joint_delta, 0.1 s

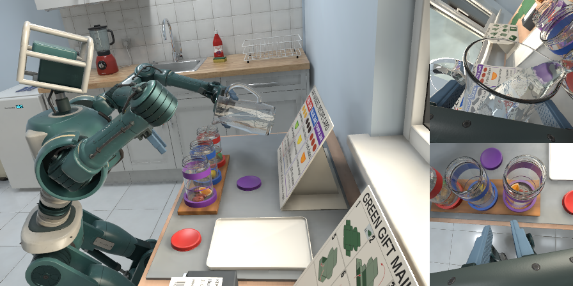R joints 124 25 -84 137 101 -95 119, 295 -69 201, 47 -6 -88, -12 -99 0, 31. L joints 112 34 -129 74 -154 -58 3, 567 60 227, 3 -99 -16, -32 15 -93, 101. Torso joints 262. Base. Camera 265 -1125 637, 17 90 -39, 96 -24 -12

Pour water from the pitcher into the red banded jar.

R501499501502501500503500 L497508511508503505474490 B500500500
